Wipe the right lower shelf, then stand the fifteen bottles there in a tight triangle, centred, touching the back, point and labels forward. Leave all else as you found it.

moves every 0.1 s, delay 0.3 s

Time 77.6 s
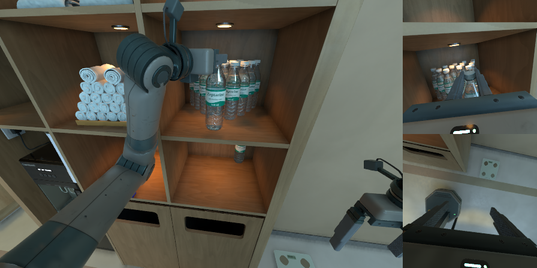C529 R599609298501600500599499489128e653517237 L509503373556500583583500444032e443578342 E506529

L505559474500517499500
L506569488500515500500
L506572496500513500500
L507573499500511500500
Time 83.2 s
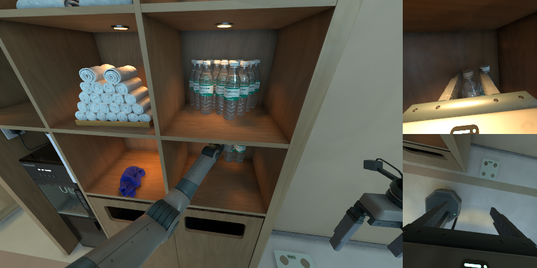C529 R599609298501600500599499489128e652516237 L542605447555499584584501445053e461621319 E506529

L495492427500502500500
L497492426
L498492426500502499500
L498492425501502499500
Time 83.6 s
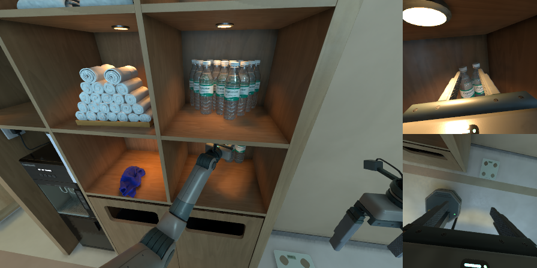C529 R599609298501600500599499489128e652516237 L538604429555501583583500445053e459634308 E506529

L498493425501502499500
L499493425e498525455
L499492425500502500500e492522460
L499492426500502500500e491519462
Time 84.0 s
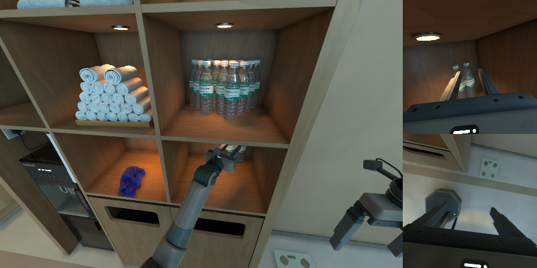C529 R599609298501600500599499489128e652516237 L537602406557501582582500443053e459646293 E506529

L499492426500503500500e485517467
L500489427e489515469
L501483428500503499500e496512471
L504472433500503499500e499505487
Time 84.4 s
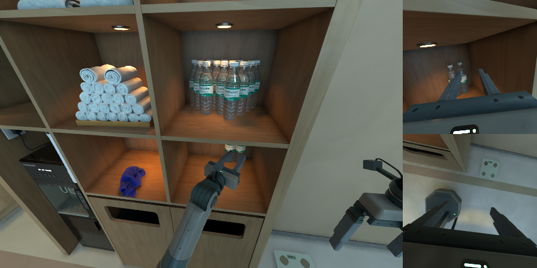C529 R599610298501600500599499489128e652516238 L536600383558501581581500442053e458654279 E506529

L506461439500503500500e503497507
L508448452501503500500e508486533
L510439466501503500500e517475551
L511432480500503500500e523463567
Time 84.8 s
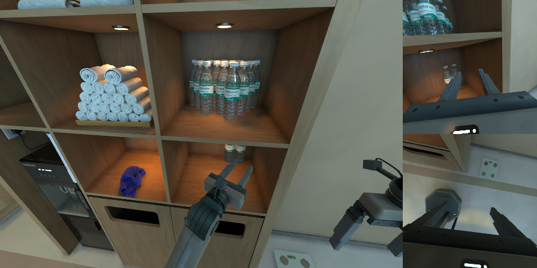C529 R599609298501600500599499489128e652516238 L537594361560501580580500440053e456658269 E506529

L510428489500503500500e532455569
L508427495e533447570
L504426498e529439571
L499426500500500500500e517430576
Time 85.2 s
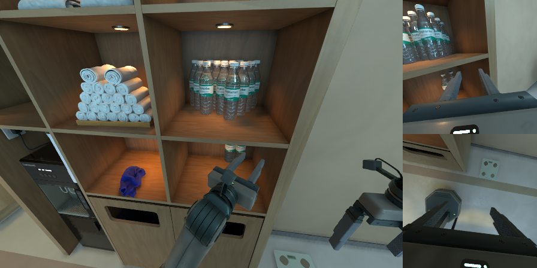C529 R599610298501600500599499489128e652516238 L540575351562500578578500438053e460652282 E506529

L493426503500498500500e509423575
L486428509500497500500e500419570
L480430514500495500500e501423557
L476435524500494500500e500433544
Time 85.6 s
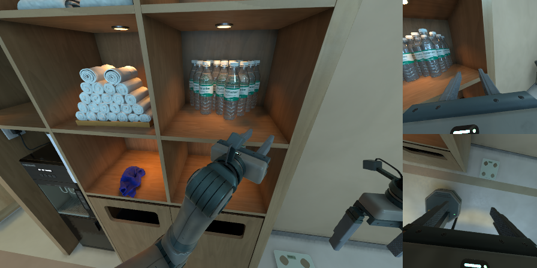C529 R599610298501600500599499489128e652516238 L541552351563500578578500437053e469634305 E506529

L475441534500493500500e498444533
L475449545500492500500
L474456553501492499500
L474464559501492499500
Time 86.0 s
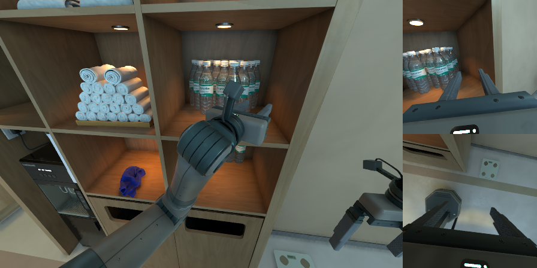C529 R599609298501600500599499489128e652516238 L535529358558501581581500442053e470604327 E506529

L475471563501492499500
L477477562500492500500
L480482557500493500500
L484487546501494500500
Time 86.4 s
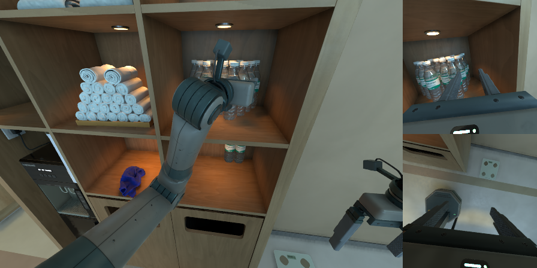C529 R599610298501600500599499489128e652516238 L529517374552501585585500448053e467596332 E506529

L488491534
L492494522
L494495514
L495497507500499500500
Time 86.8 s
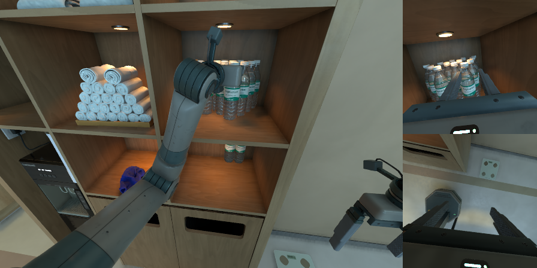C529 R599610298501600500599499489128e652516237 L523512391546501589589500454053e462590335 E506529

hold
hold
hold
L501499504
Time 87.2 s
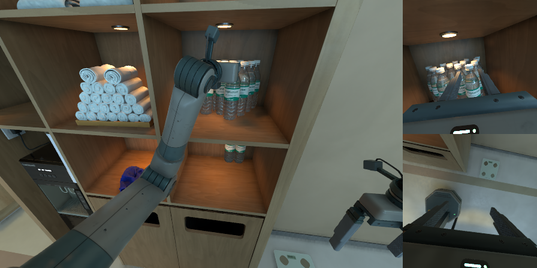C529 R599609298501600500599499489128e652516237 L522511396544500590590500456053e460589336 E506529

L505498511
L510497521
L514496529
L515496533
L514497531
